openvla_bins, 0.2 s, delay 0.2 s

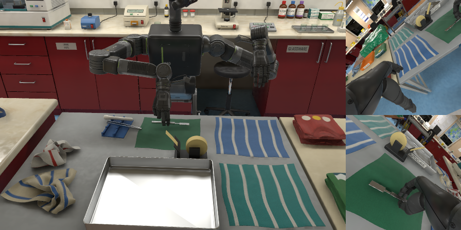R -30 31 1311, 1 86 51, -7 51 -86, 7, tips 15 35 124, 24 57 125, 7 58 125, -10 42 56, -22 42 51. L 393 -172 1409, 0 86 51, 5 -51 86, 96, tips 15 12 123, 21 -106 124, 4 -106 125, -13 -107 122, -28 -104 102. Base. Camera 1520, 0 -86 -51

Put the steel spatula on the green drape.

128 128 128 128 128 128 0 128 128 128 128 128 128 128 128 128 128 128 128 128 128 128 128 128 128 128 128 128 255 128 128 128 128 128 128 128 128 128 128 128 128 128 128 128 128 128 128
